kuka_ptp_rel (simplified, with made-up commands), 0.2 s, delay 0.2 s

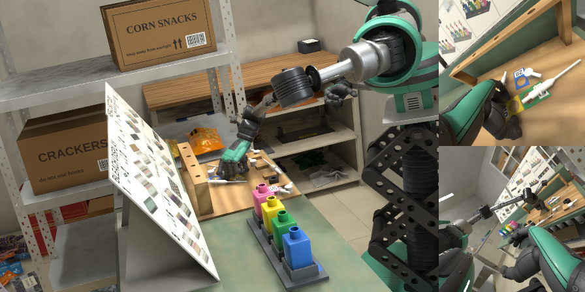R joints -27 12 -2 139 95 -79 15, 197 -5 183, -59 80 -1, 81 59 -1, 51, tips 15 14 124, 24 80 126, 6 80 125, -10 40 66, -21 39 60. L joints 92 43 -113 96 48 -80 119, 542 254 5, 0 0 -100, -61 -80 0, 23, tips 17 -20 106, 17 -73 107, 6 -44 74, -10 -40 66, -22 -39 59. Torso joints 254. Base. Camera -63 1716 707, 38 -86 -34, -93 -34 -17

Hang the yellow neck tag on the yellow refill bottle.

R: GRIP(51.0)
L: GRIP(20.6)
L: SET_thumb({thumb_x -0.2, thumb_y 2.5, thumb_z 0.2})
L: SET_index({index_x 0.4, index_y 0.9, index_z -0.7})
